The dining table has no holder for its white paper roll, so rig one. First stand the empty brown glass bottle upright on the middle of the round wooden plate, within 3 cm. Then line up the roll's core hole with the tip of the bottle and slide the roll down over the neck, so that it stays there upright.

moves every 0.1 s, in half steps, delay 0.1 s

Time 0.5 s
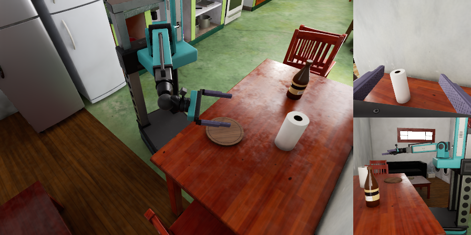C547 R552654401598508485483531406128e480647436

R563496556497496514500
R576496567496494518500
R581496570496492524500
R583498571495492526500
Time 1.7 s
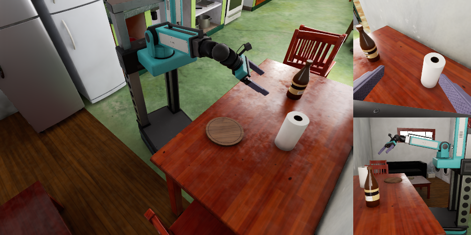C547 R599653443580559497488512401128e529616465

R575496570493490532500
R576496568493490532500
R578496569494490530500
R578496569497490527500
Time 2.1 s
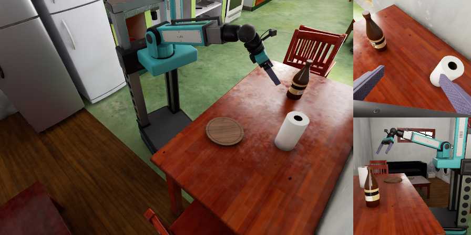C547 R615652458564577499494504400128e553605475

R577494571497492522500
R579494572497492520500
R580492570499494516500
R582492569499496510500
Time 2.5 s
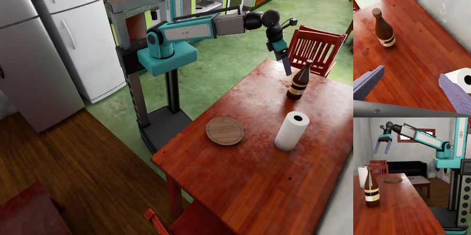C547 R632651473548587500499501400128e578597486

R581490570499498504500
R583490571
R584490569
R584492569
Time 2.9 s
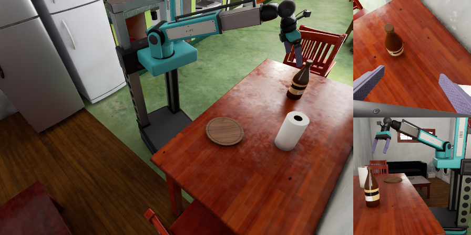C547 R649650488544590500501500400128e597594498

R584496569
R583498571
R579502565
R569506558
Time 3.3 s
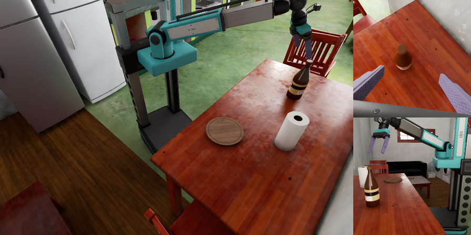C547 R670648505544590500501500400128e614592511

R553506544
R533506528
R516504514
hold
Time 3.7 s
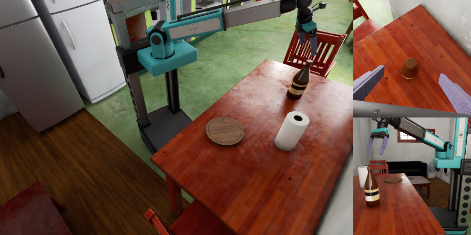C547 R679650514544590500501500400128e625593519

hold
R500500500
R504508499
R511520499
R521538501
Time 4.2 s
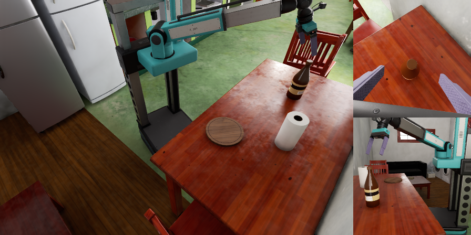C547 R680651514544590500501500400128e626594519

R527554501
R532562500
R534564501
R531560502
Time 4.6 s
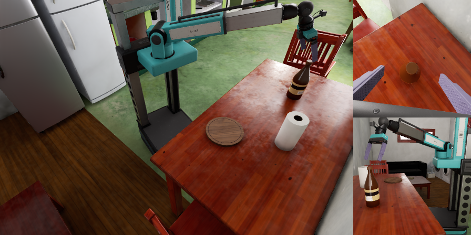C547 R685661514544590500501500400128e631603519

R527554501
R519538500500500500500
R511524499
R506510500
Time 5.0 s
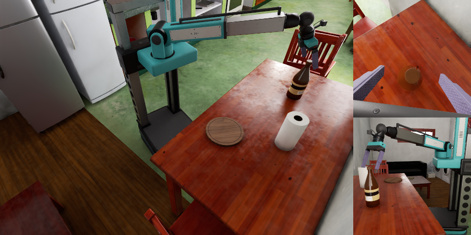C547 R691673515544590500501500400128e636613520

hold
hold
hold
R501504498
R503510499
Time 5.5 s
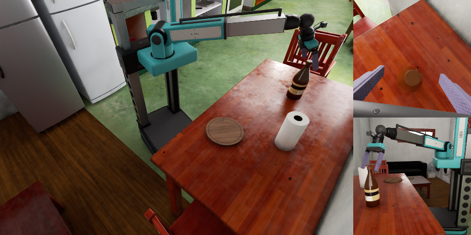C547 R692674515544590500501500400128e637614520

R503512499
R503512499
hold
R500502500
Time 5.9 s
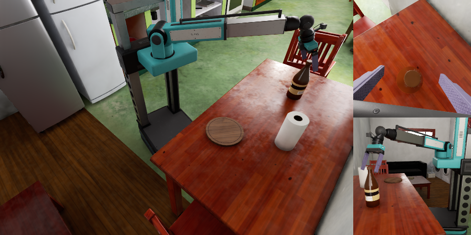C547 R693676514544590500501500400128e638616520

R500500500
hold
R500500500500500500460
R500500500500500500460
R500500500500500500460
R500500500500500500460
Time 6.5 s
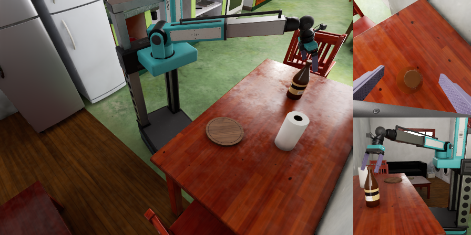C547 R693677514544590500501500400126e638617520

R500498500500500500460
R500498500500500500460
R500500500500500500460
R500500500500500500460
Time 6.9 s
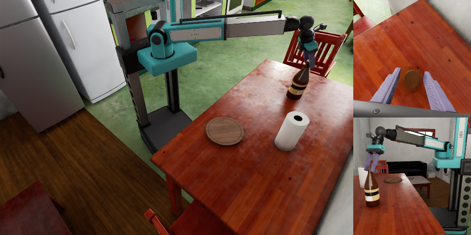C547 R693676514544590500501500400046e638616520

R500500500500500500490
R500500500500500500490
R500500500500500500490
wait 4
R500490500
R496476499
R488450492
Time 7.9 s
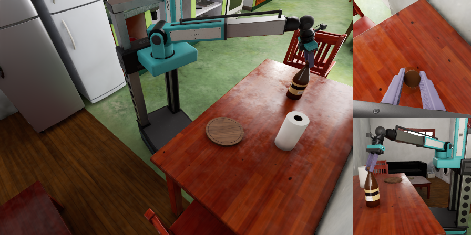C547 R693676514544590501501500400033e638616520

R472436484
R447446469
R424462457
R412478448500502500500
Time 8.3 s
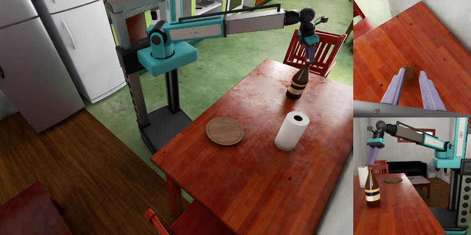C547 R687665511544590500501500400034e632607517

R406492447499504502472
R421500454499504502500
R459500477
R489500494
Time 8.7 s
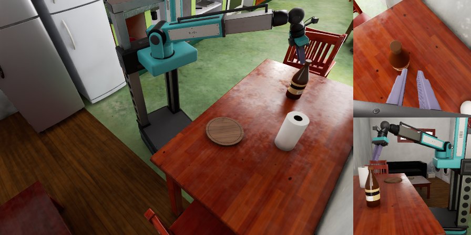C547 R668662500544590499499500400023e614605508

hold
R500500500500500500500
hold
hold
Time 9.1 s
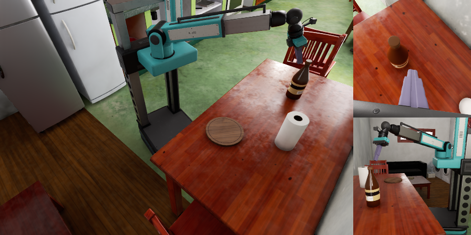C547 R667662499544590499499500400000e613605508

hold
hold
R508500507500500500540
R518502515500500500540
R535504527500500500540
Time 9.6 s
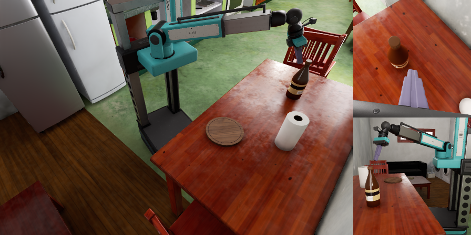C547 R667662500544590499499500400000e613605508

R548506538500498500540
R560508546500498500540
R566514548500498500540
R564530541500498500540
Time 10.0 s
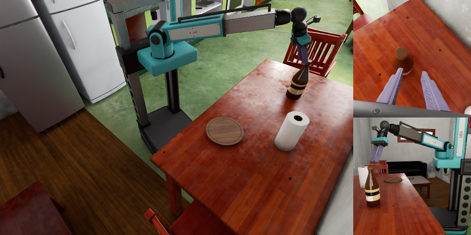C547 R677664508544590500500500400051e622606514

R559546531500498500540
R547550518500498500537
R533548509
R518536502
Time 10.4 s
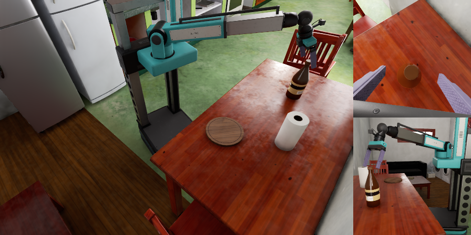C547 R688671514543590500501500400122e635612520

R511524499
hold
R503502499
hold
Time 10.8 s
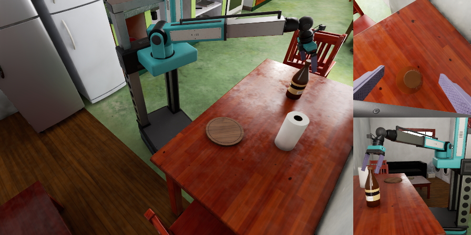C547 R692678515544590500502500400128e637618520

hold
R500500500500500500460
R500500500500500500460
R500500500500500500460
hold
R500498500500500500460
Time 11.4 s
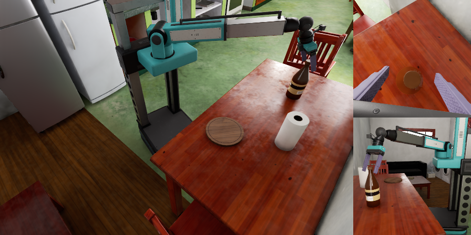C547 R692678515544590500502500400096e638618520

R498498499500500500460
R498500499500500500460
R500500500500500500460
hold
